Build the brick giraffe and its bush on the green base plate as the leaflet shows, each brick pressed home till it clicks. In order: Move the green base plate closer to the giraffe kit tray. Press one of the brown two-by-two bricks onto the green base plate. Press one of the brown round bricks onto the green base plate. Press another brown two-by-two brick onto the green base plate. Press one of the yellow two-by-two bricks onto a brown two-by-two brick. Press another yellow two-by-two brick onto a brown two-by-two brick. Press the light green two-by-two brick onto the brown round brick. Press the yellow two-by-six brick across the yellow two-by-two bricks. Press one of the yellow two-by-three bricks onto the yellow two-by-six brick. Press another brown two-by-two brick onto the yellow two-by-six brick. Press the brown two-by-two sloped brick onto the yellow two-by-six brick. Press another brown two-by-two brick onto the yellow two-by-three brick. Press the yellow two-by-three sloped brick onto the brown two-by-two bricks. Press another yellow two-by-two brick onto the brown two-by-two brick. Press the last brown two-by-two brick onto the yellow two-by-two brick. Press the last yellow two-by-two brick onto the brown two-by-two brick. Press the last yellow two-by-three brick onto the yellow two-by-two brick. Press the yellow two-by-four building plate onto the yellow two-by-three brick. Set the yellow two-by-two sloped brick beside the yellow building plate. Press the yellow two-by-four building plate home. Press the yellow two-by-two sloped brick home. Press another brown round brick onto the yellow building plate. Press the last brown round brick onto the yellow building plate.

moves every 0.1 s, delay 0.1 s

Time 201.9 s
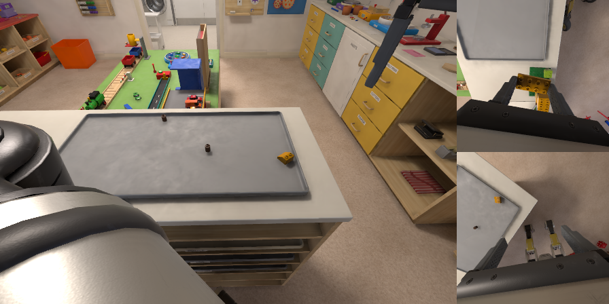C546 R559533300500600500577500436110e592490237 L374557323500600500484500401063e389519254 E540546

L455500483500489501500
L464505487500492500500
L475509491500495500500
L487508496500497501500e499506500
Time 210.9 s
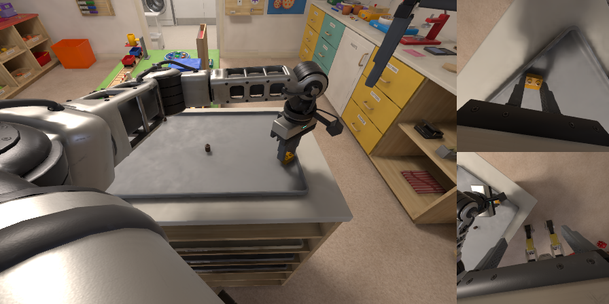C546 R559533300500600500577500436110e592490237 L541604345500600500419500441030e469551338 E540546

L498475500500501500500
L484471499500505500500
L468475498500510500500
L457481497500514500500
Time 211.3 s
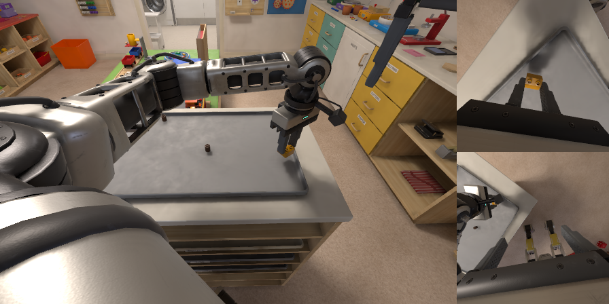C546 R558533300500600500577500436110e592490237 L538595345500600500417500444030e466548339 E540546

L451487496499517501500
L449489496499518501500
L449489497499518501500
L449489496500518500500
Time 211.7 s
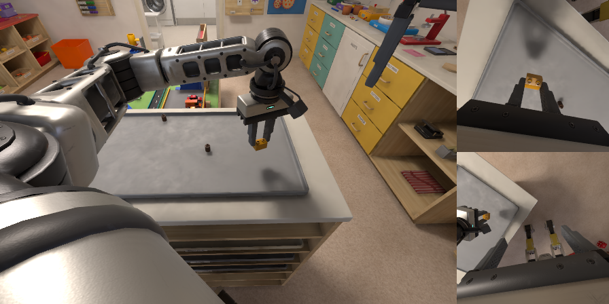C546 R559533300500600500577500436110e592490237 L518588343500600500406501465030e446544338 E540546

L449489496500518500500
L448488496499518501500
L449488497499518501500
L449489497500518500500
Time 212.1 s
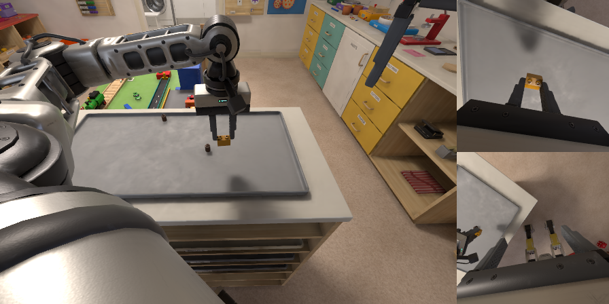C546 R559533300500600500577500436110e592490237 L495583341500600500400500492030e424539331 E540546

L449489496500518500500
L449488496500518501500
L450488496500518501500
L450488495500518500500e467484454
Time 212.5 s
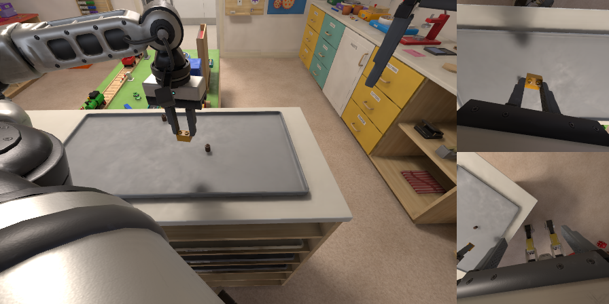C546 R559533300500600500577500436110e592490237 L473578339500600500402500520030e405530315 E540546

L449487495500518500500
L449487493500518500500
L450487491499518501500
L451485490500518501500
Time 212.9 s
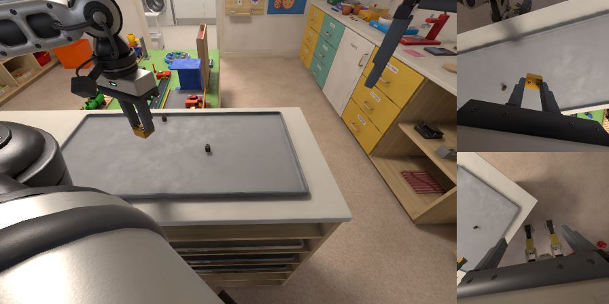C546 R558533300500600500577500436110e592490237 L450573337501600500411501545030e392524293 E540546

L451485489500518501500e490499456
L452484488500518500500e493504459
L452484487500518500500e496505462
L452484487500518501500e498503465
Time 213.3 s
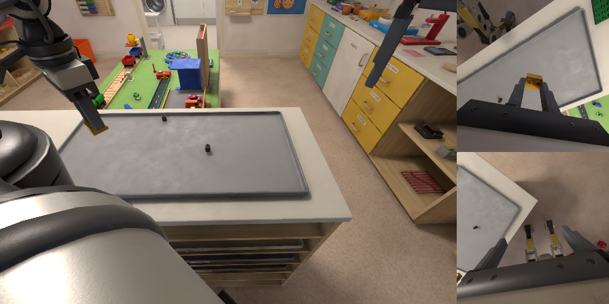C546 R559533300500600500577500436110e592490237 L429566331501600500426500567030e387523273 E540546

L452484486500518501500e500504470
L452484487500519500500
L452485487500519500500
L451487487499518501500e503494480
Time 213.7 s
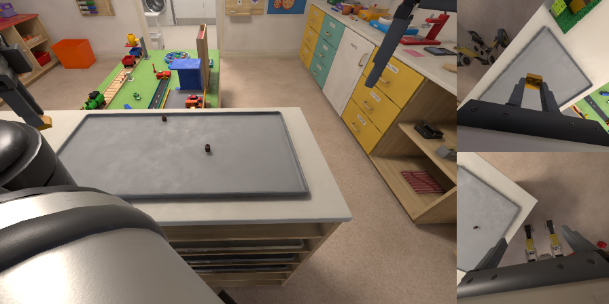C546 R558533300500600500577500436110e592490237 L408559325501600500447500585030e387525259 E540546

L451488488500518501500e504488482
L450490489500518501500
L449493490500518501500
L449497491500518501500
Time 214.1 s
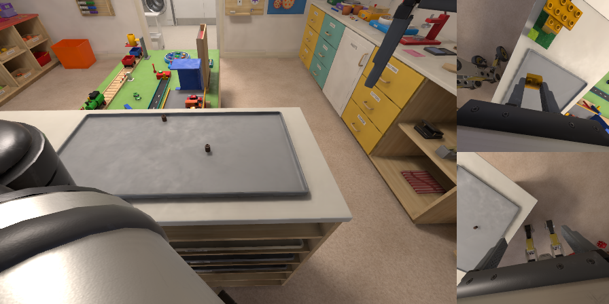C546 R558533300500600500577500436110e592490237 L386553320501600500472500596030e389523252 E540546

L452500492500517501500
L462505494500514501500
L473509497500510501500
L486508499
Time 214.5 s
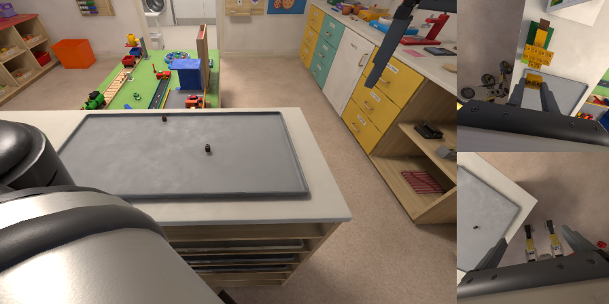C546 R559533300500600500577500436110e592490237 L366553316501600500496500600030e389522251 E540546

L496505500
hold
hold
L500501500
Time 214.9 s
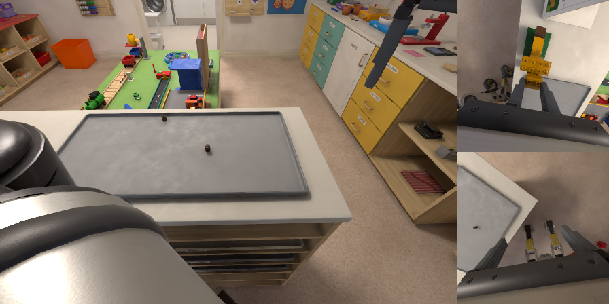C546 R559533300500600500577500436110e592490237 L362556315500600500500500600030e388523252 E540546

hold
hold
hold
L502500501
L504500501500501499500
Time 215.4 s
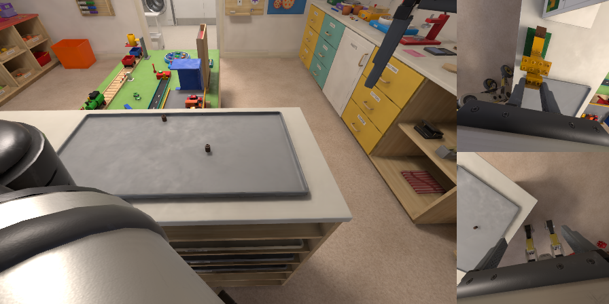C546 R559533300500600500577500436110e592490237 L362556315500600500500500600030e389523251 E540546

hold
L501500500
L500502500
L500505500
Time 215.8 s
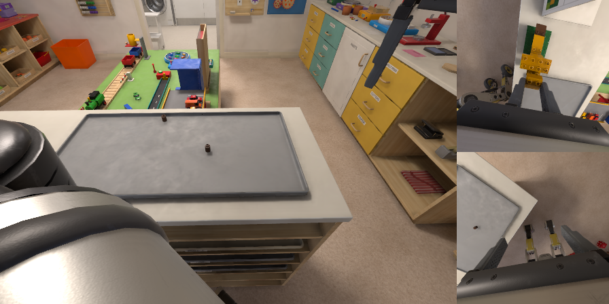C546 R558533300500600500577500436110e592490237 L363556315501600500501500600030e388523252 E540546

L499506500
L499505500
L499504499
L500504499
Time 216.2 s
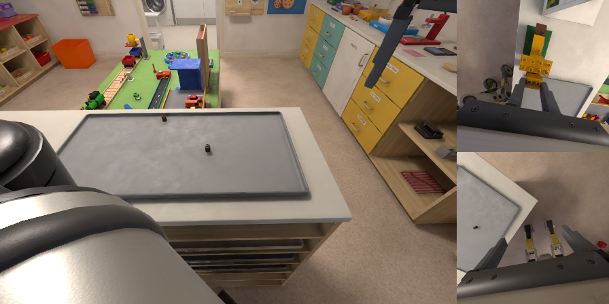C546 R558533300500600500577500436110e592490237 L363559315501600500501500600030e388524251 E540546

L500504500
L500504500e499504502
L500506500e499508501
L500510501e500508498
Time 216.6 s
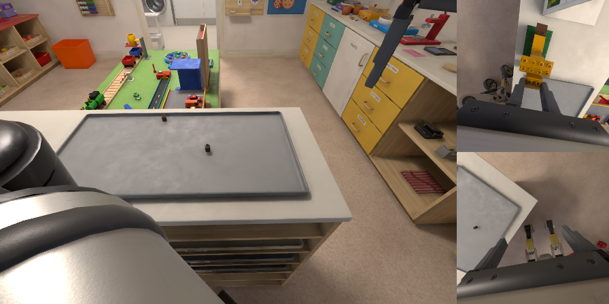C546 R559533300500600500577500436110e592490237 L363559315500600500500500600030e388525251 E540546

L500511501e500503499
L499510501e500503499
L498506500
L498503500
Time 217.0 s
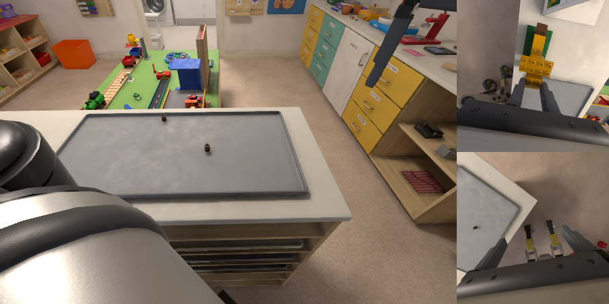C545 R558533300499600500577500436110e591490237 L363560315500600500500500600030e388526251 E540546

L499502501
hold
hold
L500500500
L500500500500500500514
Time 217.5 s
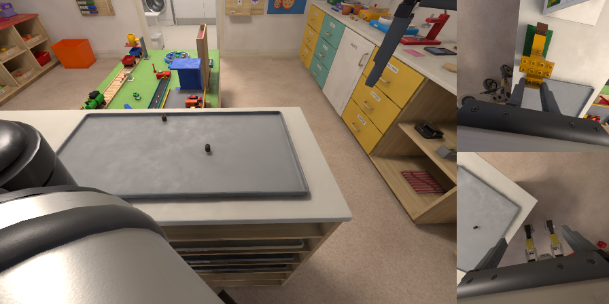C546 R559532300500600500577500436110e592490237 L363560315501600500500500600030e388526251 E540546

hold
hold
hold
L500494500
L500484500
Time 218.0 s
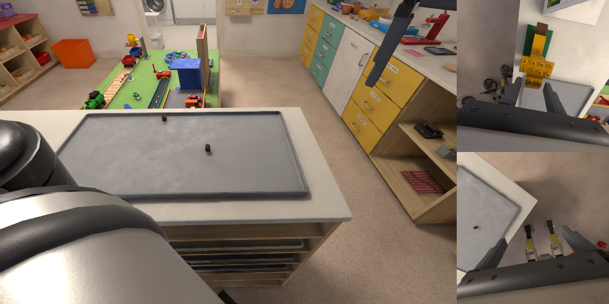C546 R558533300500600500577500436110e592490237 L363560315501600500500500600044e388526251 E540546

L494478500500500500471
L484479500
L480488500500500500473
L482501500500500501500
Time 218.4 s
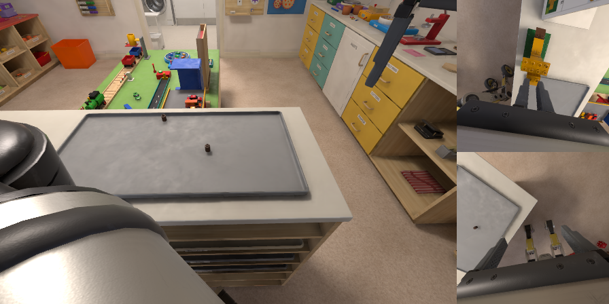C546 R558533300500600500577500436110e592490237 L360552315501600500500500600015e388521254 E540546

L488507500
hold
L499501500
hold
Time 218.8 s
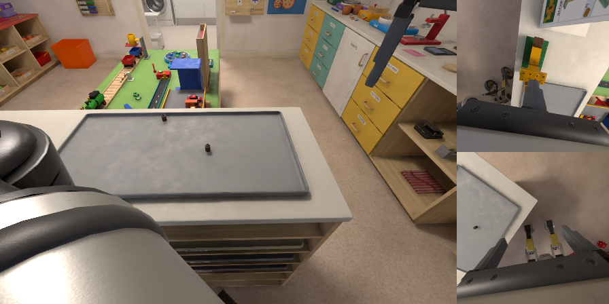C546 R559533300500600500577500436110e592490237 L354553315500600500500500600000e388520255 E540546

hold
L500506500
L500512500
L500514501
L500514501
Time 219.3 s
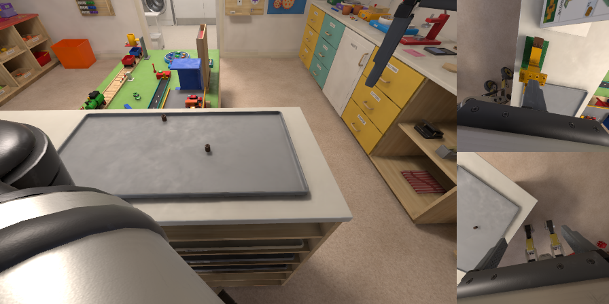C546 R559533300500600500577500436110e592490237 L354556315500600500500500600000e388522255 E540546

L500511500
L500507499e499507499
L500508500
L500510501
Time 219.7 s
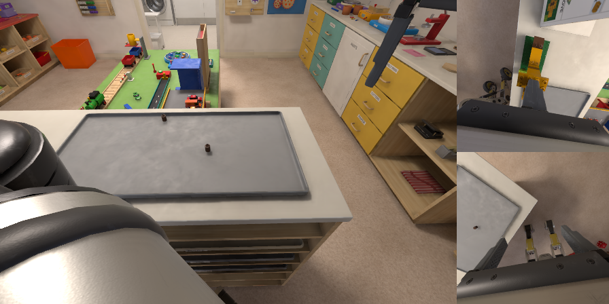C546 R558533300500600500577500436110e592490237 L354561315500600500500500600000e388525254 E540546

L500511500
L501514500
hold
L500513500
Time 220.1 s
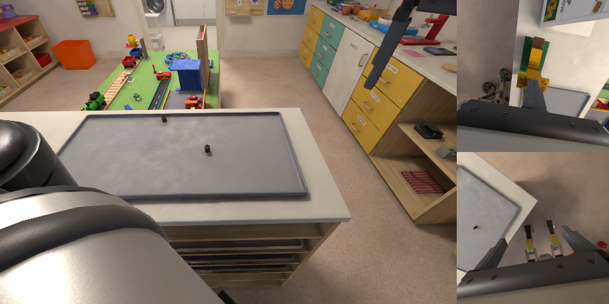C545 R558533300499600500577501436110e591490238 L354562316499600501500499600000e387526254 E540546

L500505500
L500497500
L500496501
L501496500
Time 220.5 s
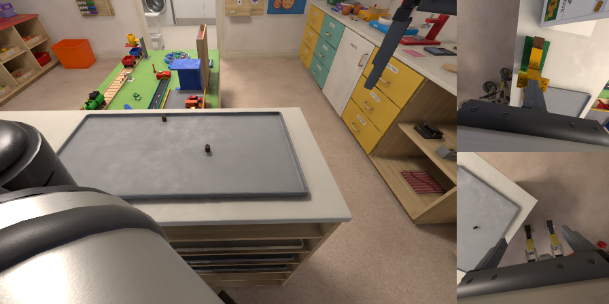C546 R559533300500600500577500436110e592490237 L354561315500600500500500600000e388525254 E540546

hold
hold
L502492500
L505485500
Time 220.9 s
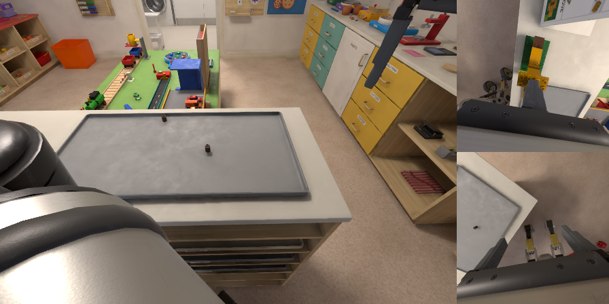C546 R559533300500600500577500436110e592490237 L354560315500600500500500600000e388525254 E540546

L510489499
L513498499
L508504499
L503506500
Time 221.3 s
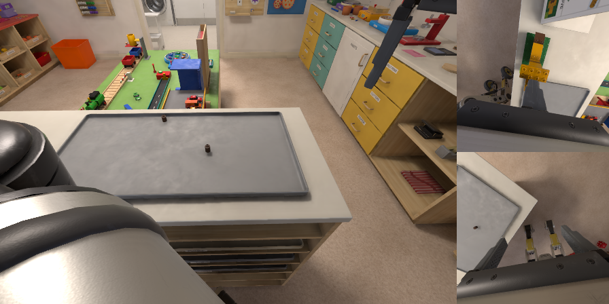C546 R558533300500600500577500436110e592490237 L358556315500600500500500600000e388523253 E540546

L500506500
L500506500
L500506500
L500506500e499507501
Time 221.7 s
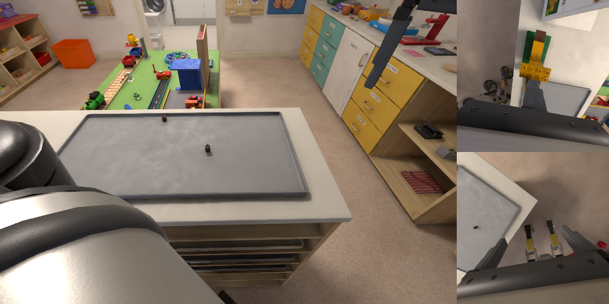C546 R558533300500600500577500436110e592490237 L359558315500600500500500600000e388524252 E540546

L499506500e499505502
hold
hold
hold
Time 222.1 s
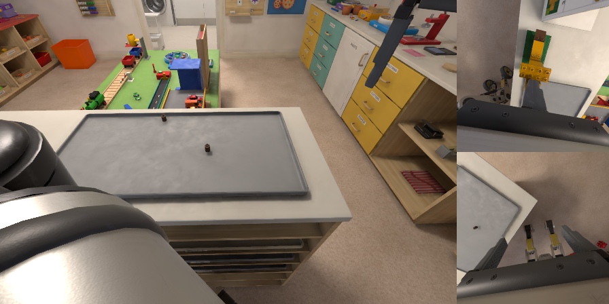C545 R559533300500600500577500436110e591490237 L359558315500600500500500600000e388524253 E540546

hold
L499494500
L501483502500500500511
L514481512500500500500
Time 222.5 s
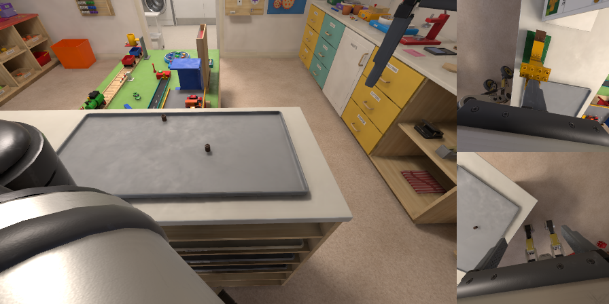C546 R559533300500600500577500436110e592490237 L359556315500600500500500600000e388524252 E540546

L528487523500500500519
L535495530
L538501532500500500508e500489518
L538507532
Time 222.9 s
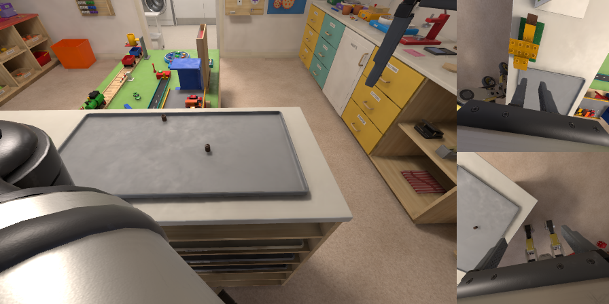C546 R558532300500600500577500436110e592490237 L371551325500600500500500600033e388520258 E540546

L538512532
L537516532
L536518531e502494524
L536521530e503494525
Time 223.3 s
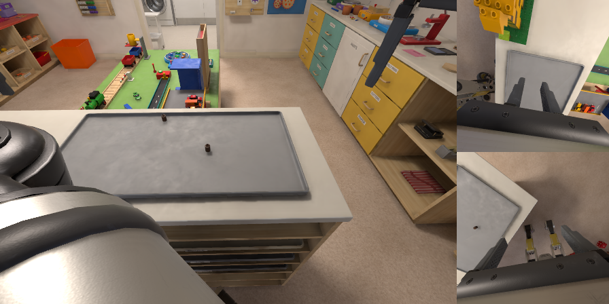C546 R558533300500600500577500436110e592490237 L388557340500600500500500600033e388518268 E540546

L535523529
L535524529
L535523529
L535523529
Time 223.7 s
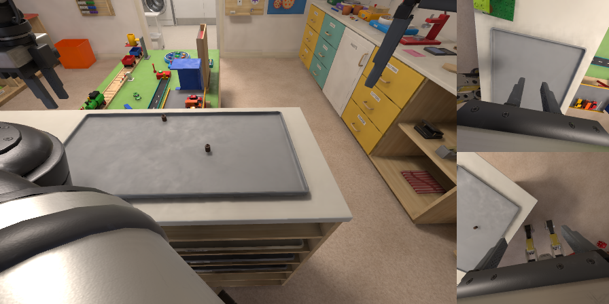C546 R559533300500600500577500436110e592490237 L403567353500600500500500600033e389517280 E540546

L534523529500499500500
L534524529
L535523529
L534523529
